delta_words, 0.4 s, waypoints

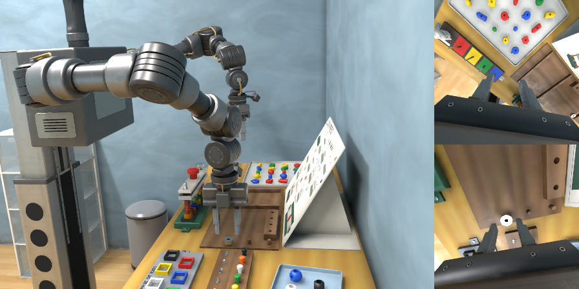R 1 459 983, 0 100 0, 98 0 -18, 40. L 64 320 1481, 0 100 0, 34 0 -94, 54. Base. Camera 502, -1 23 97, 100 6 0

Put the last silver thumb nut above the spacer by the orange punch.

R right 1 down 28 away 2 tipaway 0 L right 0 B500500500
